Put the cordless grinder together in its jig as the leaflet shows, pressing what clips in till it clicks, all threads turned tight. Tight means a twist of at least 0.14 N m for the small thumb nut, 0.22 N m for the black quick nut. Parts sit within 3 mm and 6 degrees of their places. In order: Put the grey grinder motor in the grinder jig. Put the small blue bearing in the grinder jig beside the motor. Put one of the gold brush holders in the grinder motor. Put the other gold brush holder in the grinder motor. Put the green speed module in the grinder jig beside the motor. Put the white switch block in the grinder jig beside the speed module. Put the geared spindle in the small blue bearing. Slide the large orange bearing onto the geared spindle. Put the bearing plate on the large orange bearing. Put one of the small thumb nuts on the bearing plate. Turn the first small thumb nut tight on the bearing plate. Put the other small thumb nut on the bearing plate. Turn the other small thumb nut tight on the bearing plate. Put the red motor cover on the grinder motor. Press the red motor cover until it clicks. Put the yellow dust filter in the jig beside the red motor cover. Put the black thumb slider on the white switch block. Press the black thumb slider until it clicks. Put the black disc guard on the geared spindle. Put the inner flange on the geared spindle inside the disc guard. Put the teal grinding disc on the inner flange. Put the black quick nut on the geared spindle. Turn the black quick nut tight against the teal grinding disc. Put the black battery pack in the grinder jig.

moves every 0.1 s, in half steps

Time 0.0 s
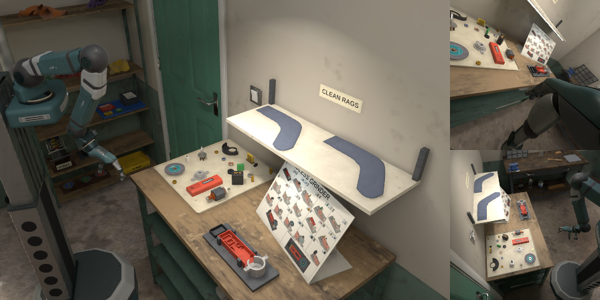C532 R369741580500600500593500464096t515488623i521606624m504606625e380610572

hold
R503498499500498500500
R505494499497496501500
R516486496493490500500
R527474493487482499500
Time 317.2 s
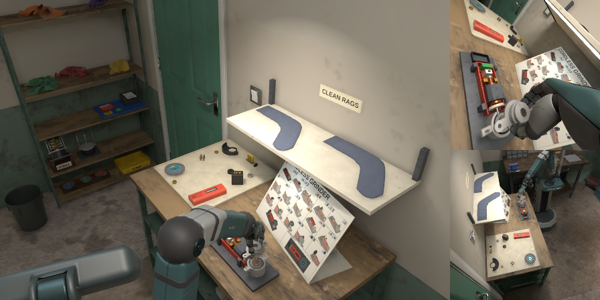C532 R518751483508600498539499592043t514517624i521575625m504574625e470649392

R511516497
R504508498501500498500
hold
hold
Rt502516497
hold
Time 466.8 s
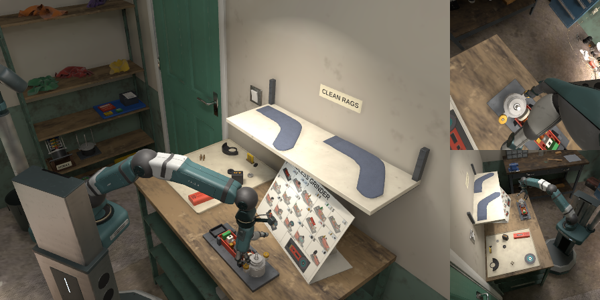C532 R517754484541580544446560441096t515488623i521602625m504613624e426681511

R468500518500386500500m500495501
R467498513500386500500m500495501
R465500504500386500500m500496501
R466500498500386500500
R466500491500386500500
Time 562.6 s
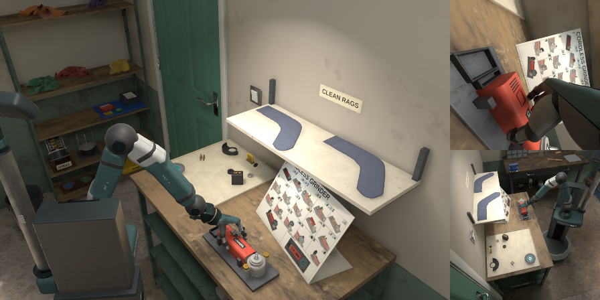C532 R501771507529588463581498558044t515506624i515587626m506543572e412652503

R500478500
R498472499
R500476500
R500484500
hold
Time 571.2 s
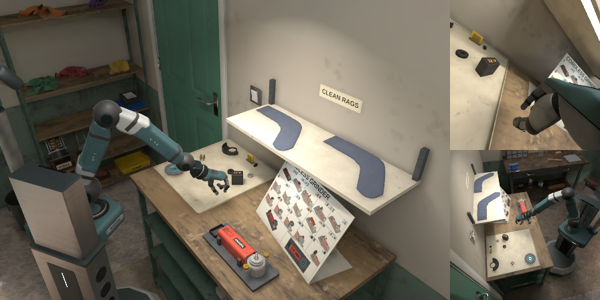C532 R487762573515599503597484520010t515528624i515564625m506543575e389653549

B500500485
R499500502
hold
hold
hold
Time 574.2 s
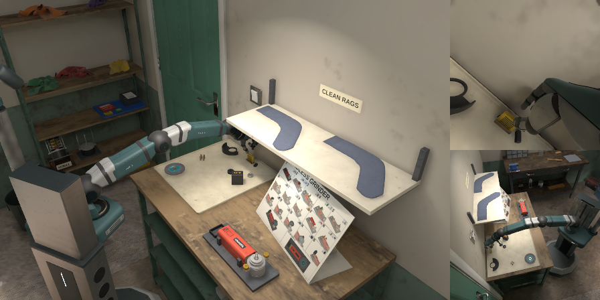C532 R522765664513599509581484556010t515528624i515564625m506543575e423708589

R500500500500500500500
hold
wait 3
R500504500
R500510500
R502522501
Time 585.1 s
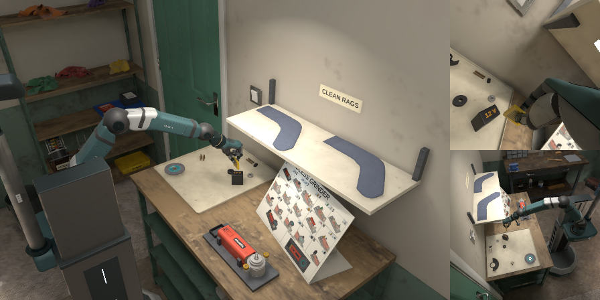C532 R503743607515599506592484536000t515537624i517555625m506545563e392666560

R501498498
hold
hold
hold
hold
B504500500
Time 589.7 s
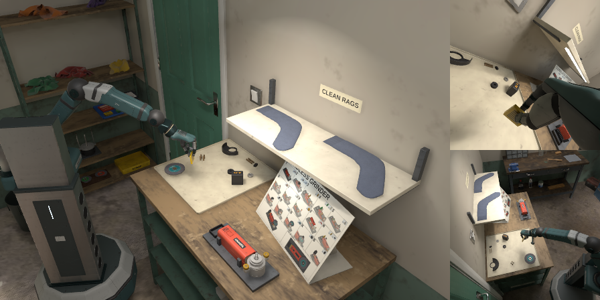C532 R452743620516599498597484484000t515537625i516555625m506545563e333666635

hold
hold
hold
R493502500
R483508501
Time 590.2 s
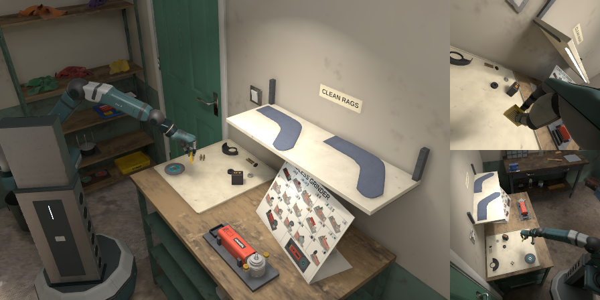C532 R451743621516599498598484485000t515537625i516555625m506545563e332666636

R457518505501500503500
R433528506
R413534508501502503500
R402540508502502504500
R399542509501502505500
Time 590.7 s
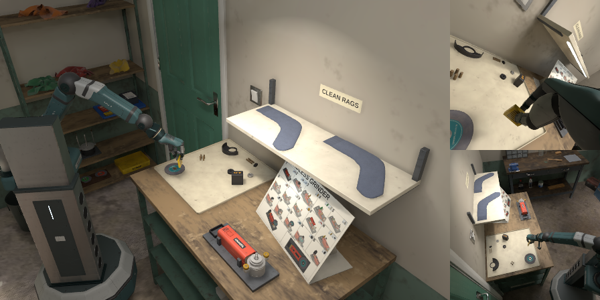C532 R434750623514599498598486484000t515537625i516555625m506545563e322659637

R399542509
R398542510501502505500
R398544510501502505500
R402544508501502505500
R410546506501502505500
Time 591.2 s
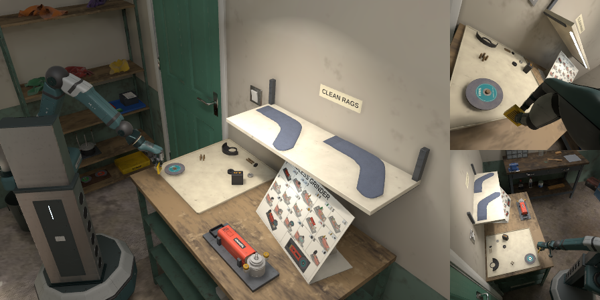C532 R408762625511599499598489482000t515537625i516555625m506545563e310653639

R434548504
R460548504
R485538502
R495524501
R500510500
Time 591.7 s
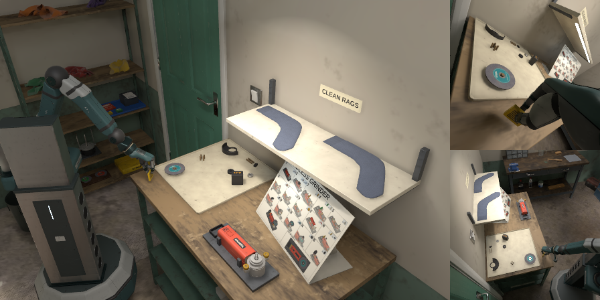C532 R398772626509600499598491481000t515537625i516555625m506545563e311653638

hold
hold
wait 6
R500502500
R500506500499498502500
R500512500
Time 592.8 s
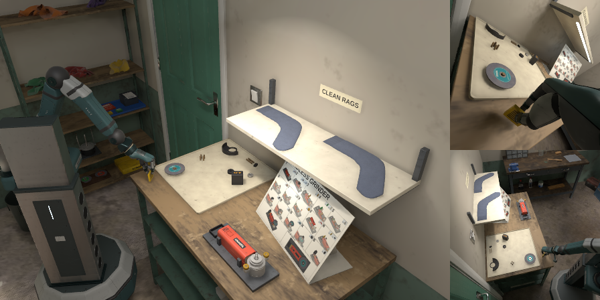C532 R398772626509600499598491482000t515537625i516555625m506545563e312653638

R499516502497498501500
R499516502
R500510500499498502500
R500504500
Rt501506498i501495498
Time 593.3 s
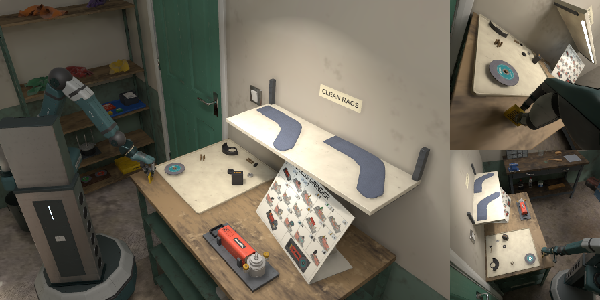C532 R398775626508600498598492483000t515537625i516555625m506545563e314654638

Rt500502499i500498499
Rt500499500i500501500
Rt500497500i500503500
Rt500495500i499505500
Rt500493500i499508500m500499505
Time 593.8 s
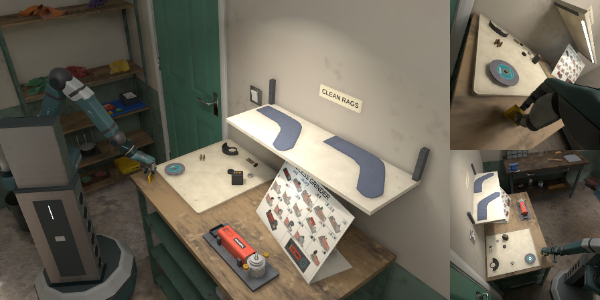C532 R398775626508600498598492483003t515534625i516558625m506545563e314654638

Rt500495500i499506500m500499504
Rt500498500m500499508
Rm500500505
hold
Rm500500502
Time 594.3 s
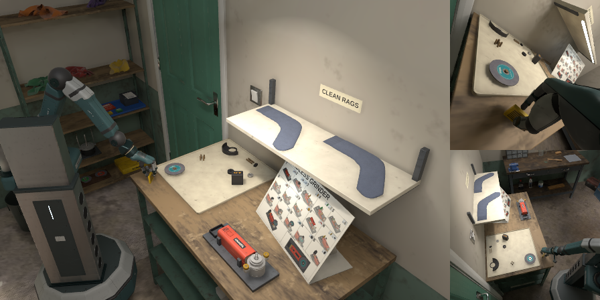C532 R398775626508600498598492483010t515529625i515564625m507543571e314654638

Rm500500502
Rm500500502
Rm500500502
R500494500
R500486500
R505466499503502499500
R516448496504506500500t500494500i500506500
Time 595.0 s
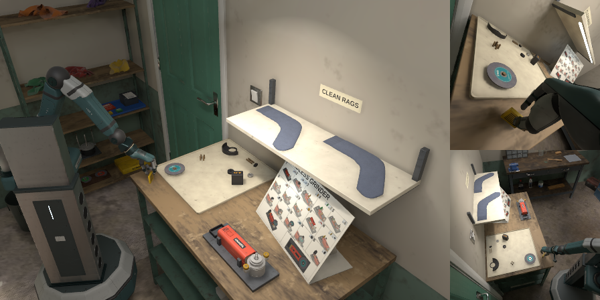C532 R399771626508600499598492482010t515529625i515564625m507543574e312653638

R533440492512514503500t500482500i500518500
R547444491517520506500t500481500i500519500
R553452490518522504500
R547462491517520503500
R532474494511514502500
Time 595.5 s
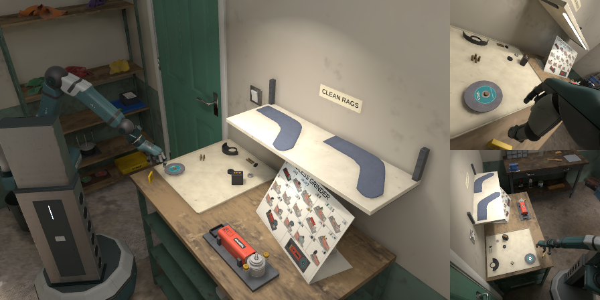C532 R410759625505599511594499466039t515510625i515584625m507543574e310653638

R516486496506508501500
R507496497
hold
R500500500
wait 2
B500500507
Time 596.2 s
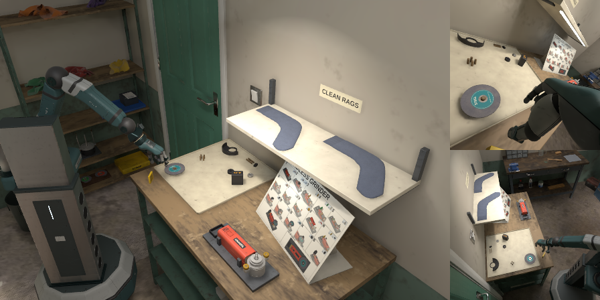C532 R412757624505599513593500464039t515510625i515584625m507543574e311653638

B500500520
B500500537
R501500503 B500500550
B500500562
B500500571
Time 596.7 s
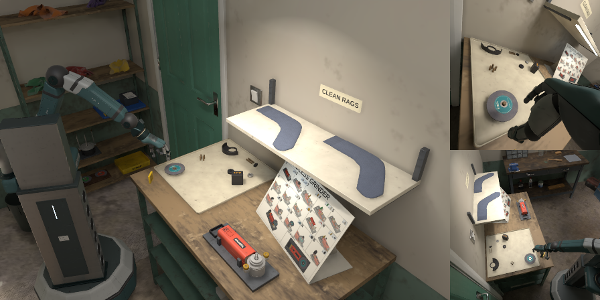C532 R411757639504599513597500474039t515510625i515584625m507543574e310653642

B500500576
B500500578
R499500502 B500500577
B500500573
B500500565
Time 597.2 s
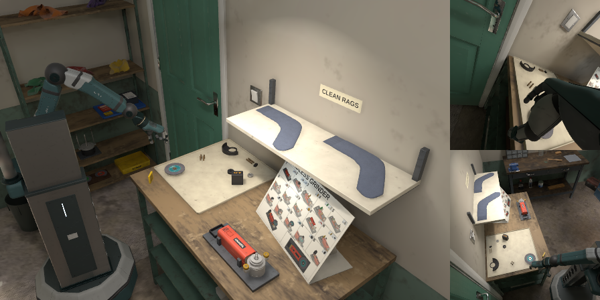C532 R403758677499599514600500503039t515510625i515584625m507543574e305653650

B500500556
R501500498 B500500543
B500500528
B500500513
R501500498
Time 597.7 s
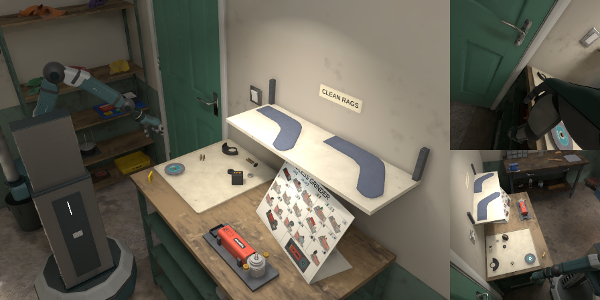C532 R395758693498599514599500517039t515510625i515584625m507543574e302653653

hold
hold
hold
hold
B498500500
B493500500
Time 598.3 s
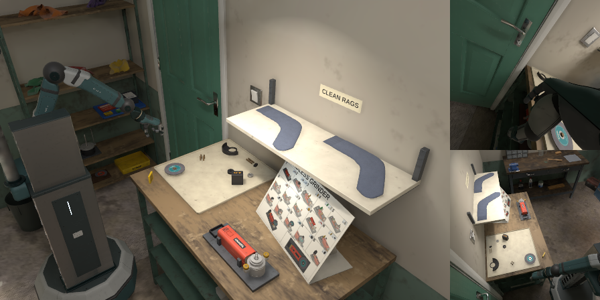C532 R395758693498599514599500517039t515510625i515584625m507543574e303653653

B487500500
B482500500
B476500500
B471500500
B465500500
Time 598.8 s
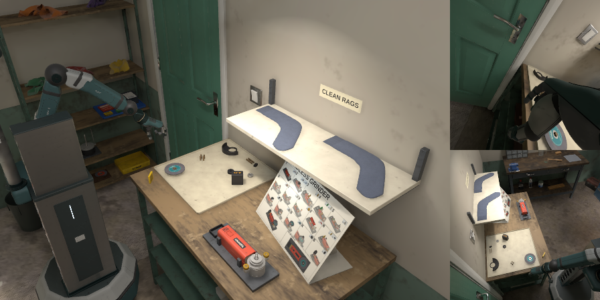C532 R400758686498599513599500517039t515510625i515584625m507543574e308653645

B461500500
B456500500
B451500500
B447500500
B443500499
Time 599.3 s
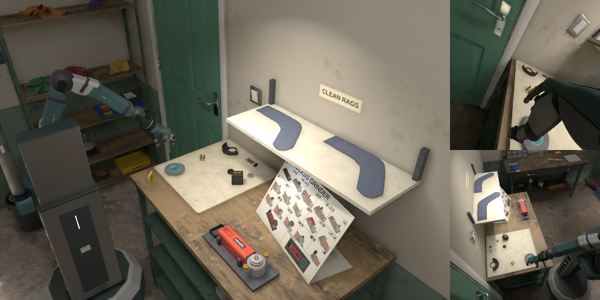C532 R415758666498599514599500517039t515510625i515584625m507543574e322653626

B439500499
B436500499
B432500500
B429500500
B427500500
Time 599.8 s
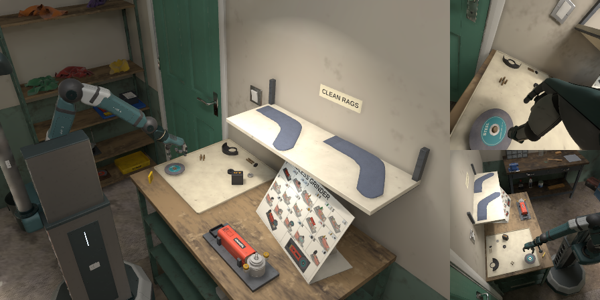C532 R434758638498599514599500517039t515510625i515584625m507543574e341653599

B425500499
B423500499
B422500499
B421500499
B421500499
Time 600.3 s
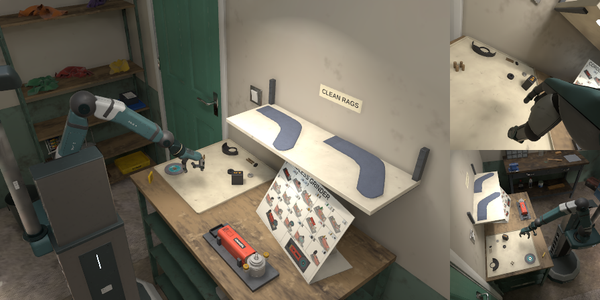C532 R455758609498599514599500516039t515510625i515584625m507543574e364653567

B420500500
B421500500
B422500500
B422500499
B423500499
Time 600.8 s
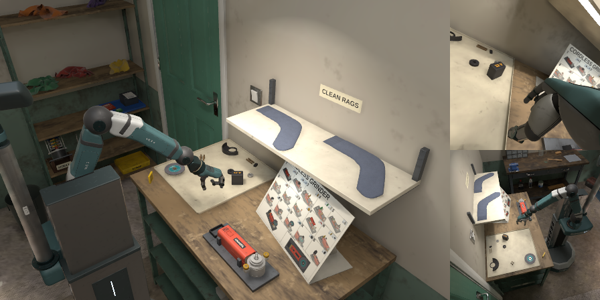C532 R480758573498599514599500516039t515510625i515584625m507543574e387653534

B425500499
B429500500
B431500500
B434500499
B436500499
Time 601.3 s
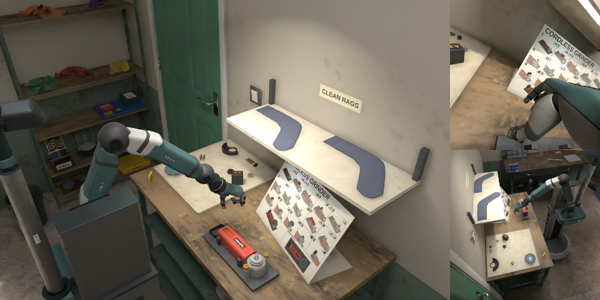C532 R501758543498599514599500516039t515510625i515584625m507543574e408653504

B440500499
B445500500
B449500500
B454500500
B458500500
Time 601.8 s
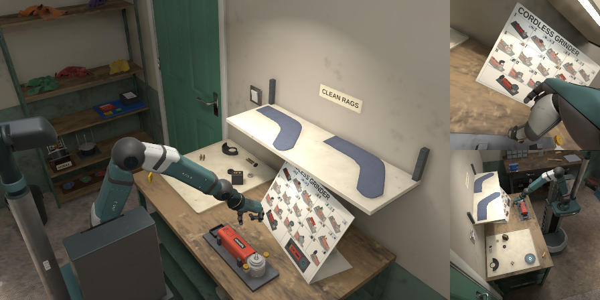C532 R517758520498599514599500516039t515510625i515584625m507543574e424653481

B463500500
B468500500
B474500499
B479500499
B484500500
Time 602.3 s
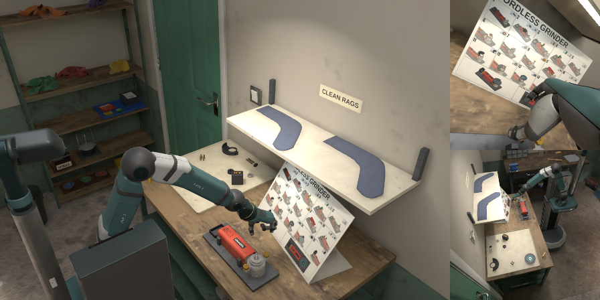C532 R526758507498599514599500516039t515510625i515584625m507543574e433653468

B490500500
B495500500
B499500494
B500500481
R501500498 B500500465
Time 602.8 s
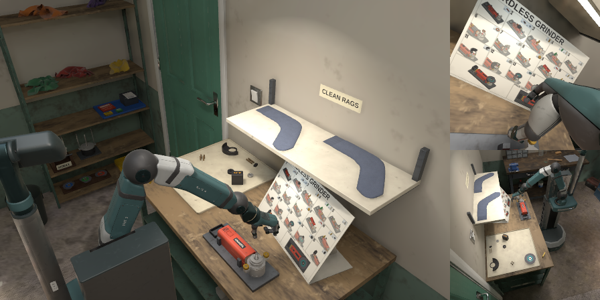C532 R529758503498599514599500514039t515510625i515584625m507543574e435653466

R501500498 B500500450
R501500498 B500500438
B500500429
R501500498 B500500424
B500500423
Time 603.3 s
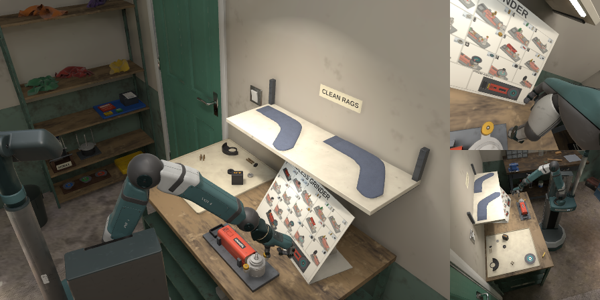C532 R539758475501599514600500492039t515510625i515584625m507543574e439653460

B500500424
B500500429
B500500438
B500500449
B500500463
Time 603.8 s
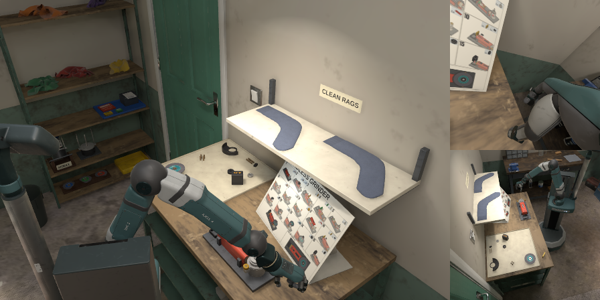C532 R544758444504599513595500468039t515510625i515584625m507543574e443653453

R499500502 B500500478
hold
R499500502
hold
hold
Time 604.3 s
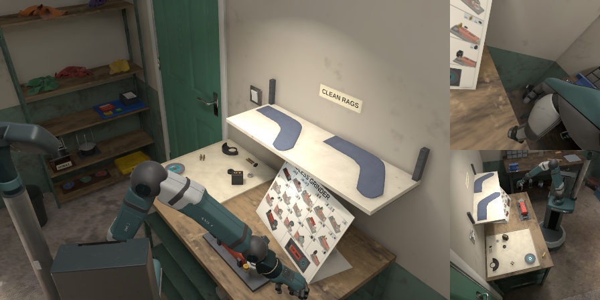C532 R543758439505599513594500465039t515510625i515584625m507543574e443653451

hold
R498500508500498500500
R496500521500496500500
R491502549500490500500
R486502578500484500500
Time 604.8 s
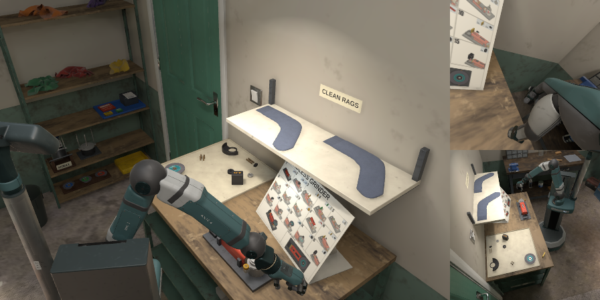C532 R542758446504599513595500470039t515510625i515584625m507543574e442653453

R481504601500478500500
R479502611500476500500
R479504616500476500500
R478504618502476501500
R477504619502474501500
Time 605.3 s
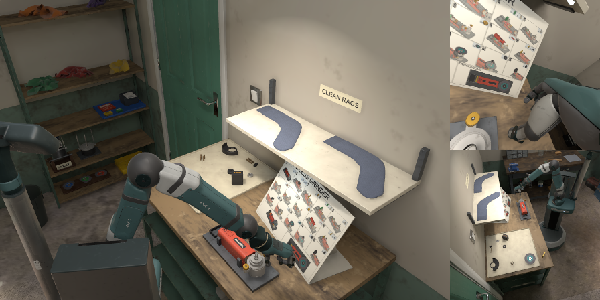C532 R537759473501599513600500490039t515510625i515584625m507543574e439652459

R477504622500474500500
R477504622500474500500
R477504622502474501500
R478502620502474501500
R477504622500474500500
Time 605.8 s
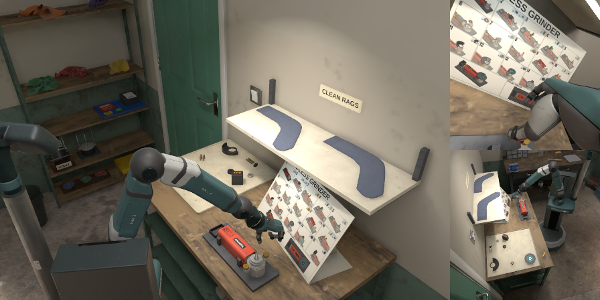C532 R532760502498599513599500513039t515510625i515584625m507543574e440652466

R476504621501474498500
R476504621503476499500
R476504621502476501500
R476504621502476501500
R476504621500476500500
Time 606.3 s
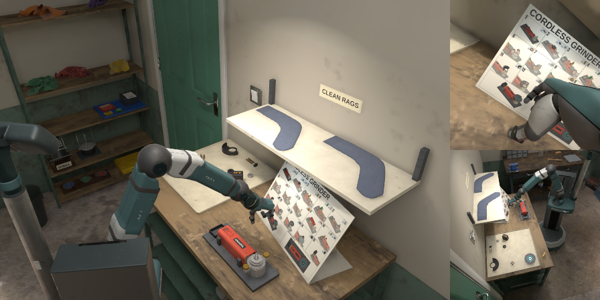C532 R527761528495599512595500532039t515510625i515584625m507543574e442655476

R474504620502478501500
R466504617502478501500
R458504612503478499500
R444502604501478498500
R430504596500478500500
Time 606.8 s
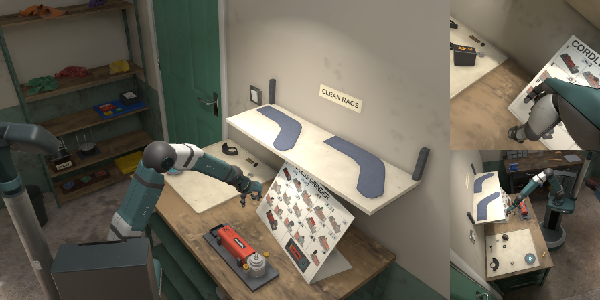C532 R517762559493599511585500552039t515510625i515584625m507543574e444659486

R416504585502478501500
R406504574502478501500
R399502565502478501500
R396502559500478500500
R395502558500476500500
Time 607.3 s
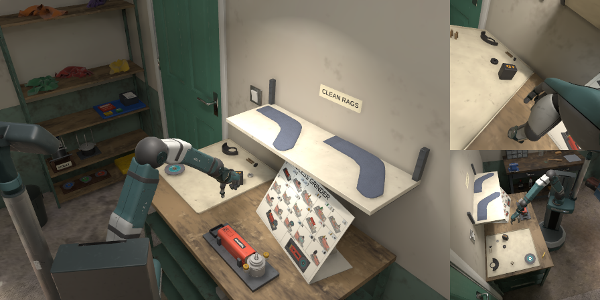C532 R493763576491599510574500568039t515510625i515584625m507543574e437658492

R393504557500476500500
R393504557502478501500
R393504557502478501500
R393504557502478501500
R393504557500476500500
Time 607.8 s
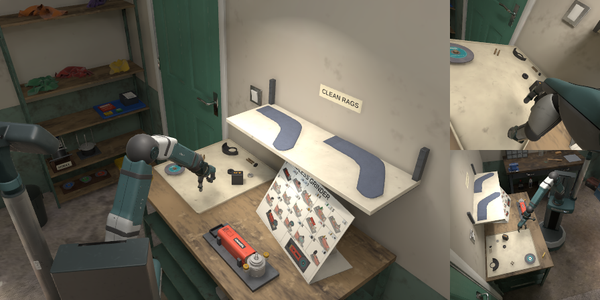C532 R467764590489599508558500581039t515510625i515584625m507543574e429658497

R393502557500476500500
R391502556500478500500
R391504556501478503500
R392504554500478500500
R391504556500478500500
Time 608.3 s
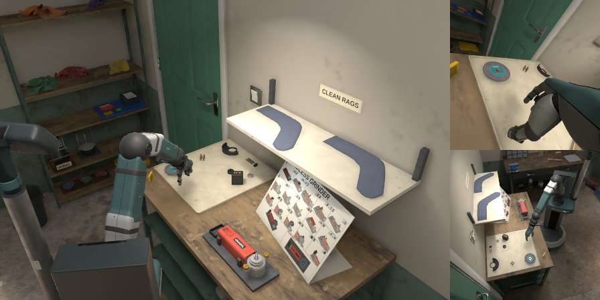C532 R441765604488599505541500591039t515510625i515584625m507543574e422661503

R391502556502480501500
R392504554502480501500
R395504553500480500500
R392502554500480500500
R392504554500482500500
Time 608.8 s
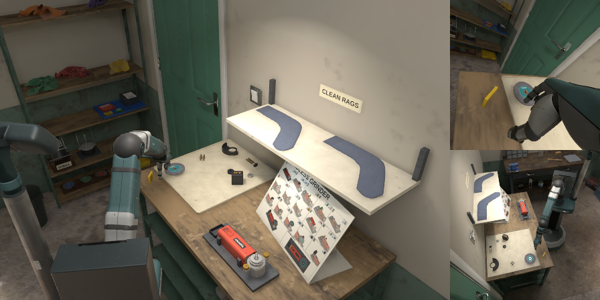C532 R415766618487599503524500597039t515510625i515584625m507543574e414666512

R402504550502484501500
R413502543502486501500
R437500530502490501500
R462500517500494500500
hold
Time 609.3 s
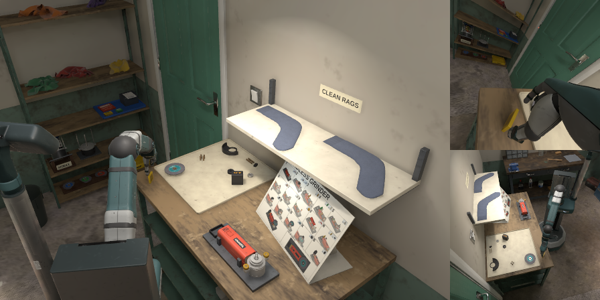C532 R399766626487599502514500599039t515510625i515584625m507543574e408672519

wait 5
R500500500
hold
hold
R500504500
R500510500
R500522500
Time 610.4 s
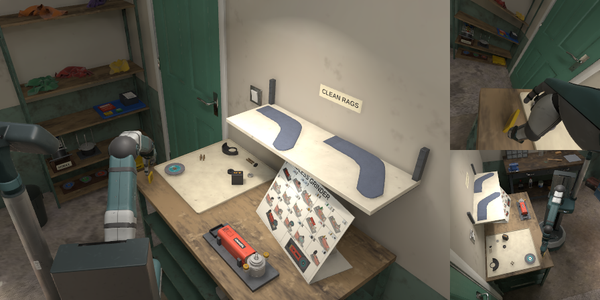C532 R398767626486599502515500599039t515510625i515584625m507543574e408673519

R500530500502500501500
R500534500
R500532500
R500522500
R500514500
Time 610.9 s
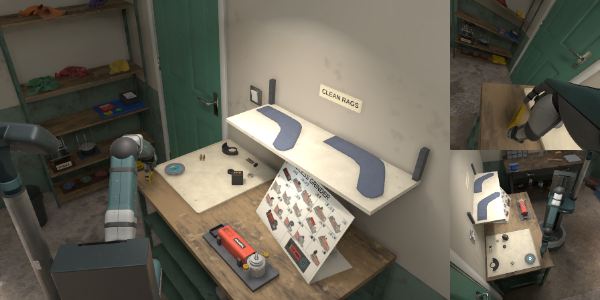C532 R398774626486599502515500599039t515510625i515584625m507543574e407675522

hold
hold
R502500501t500506500i500495500
hold
Ri500495500
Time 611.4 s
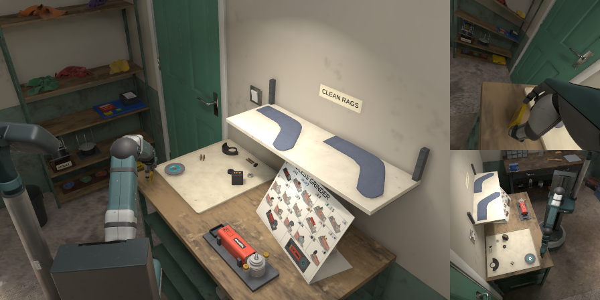C532 R398775626486599502515500599036t515512625i515582625m507543574e408676522

Rt500504500i500495500
Rt500503500i500495500
Rt500503500i500495500
Rt500504500i500495500
Rt500503500i500498500
Rt501507499i501494499m500500498
Rt501511498i501490498m500500497
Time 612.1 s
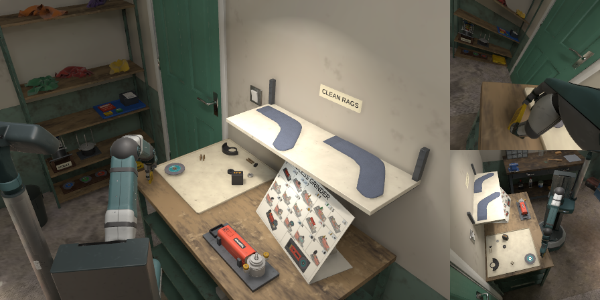C532 R398775627486599502515500599027t515518625i515575625m507543573e408676522

Rm500500497
Rt501512498i501489498m500500497
Rm500500497
R500492500m500500497
R501482498500500500500
R505464491499498497500t500511498m500500497
